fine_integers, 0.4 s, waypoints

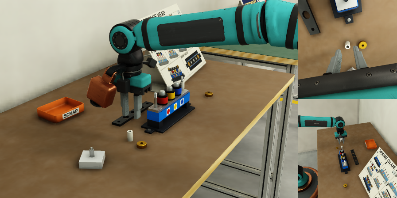R 589 -113 86, 0 0 -100, -97 23 0, 30. Camera 205 878 573, 29 -87 -39, -95 -31 -1
58922,-11295,8594,19428,-24683,-36,2972

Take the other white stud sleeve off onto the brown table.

56060,-20046,14317,19407,-24692,-18,2972
